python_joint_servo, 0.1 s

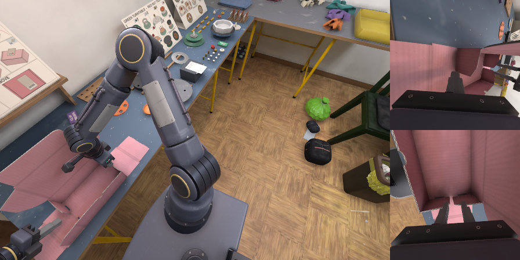R joints 19 42 35 114 -67 50 -21, 443 -158 80, 13 -2 -99, 98 -14 13, 30. L joints 44 63 47 101 -28 33 4, 476 98 41, 7 -71 -70, -8 -70 71, 0. Torso joints 529. Base. Head -66 57. Camera 0 -63 729, 22 -50 -84, -91 -41 0
right.servo_j([0.335, 0.730, 0.618, 1.981, -1.174, 0.868, -0.364])
right.gripper.move(0.030)
left.servo_j([0.775, 1.092, 0.818, 1.770, -0.490, 0.580, 0.067])
left.gripper.move(0.000)
torso.move(0.529)
base.move(0.000, 0.000, 0.000)
head.move(-1.151, 0.993)

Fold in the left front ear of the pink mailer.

right.servo_j([0.341, 0.760, 0.602, 1.982, -1.182, 0.858, -0.367])
right.gripper.move(0.033)
left.servo_j([0.925, 1.045, 0.859, 1.812, -0.468, 0.703, -0.034])
torso.move(0.528)
